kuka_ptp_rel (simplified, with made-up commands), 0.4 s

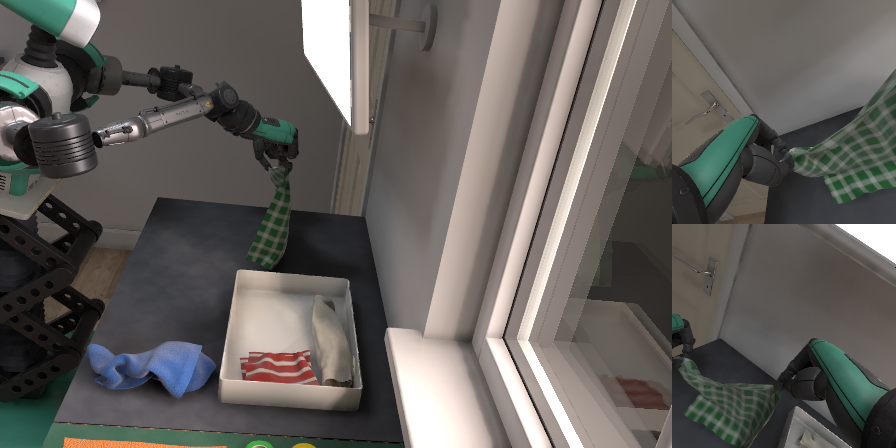R joints 118 52 -96 102 70 -47 51, 637 -116 273, 27 25 -93, 93 21 32, 0, tips 7 48 123, 19 38 121, 7 46 63, -10 43 56, -22 42 51. L joints 88 39 -77 110 29 -77 86, 619 70 174, 34 -16 -93, -93 -21 -31, 0, tips 16 -38 123, 17 -53 124, 7 -45 63, -10 -43 56, -22 -42 51. Torso joints 185. Base. Camera 620 -1492 808, 10 89 -44, 99 -4 13

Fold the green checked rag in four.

R: PTP_REL {A1 2.29, A2 -0.80, A3 0.64, A4 2.14, A5 -2.71, A6 -6.29, A7 8.42}
R: GRIP(0.5)
L: PTP_REL {A1 4.39, A2 3.40, A3 5.67, A4 -0.91, A5 12.56, A6 2.48, A7 -12.64}
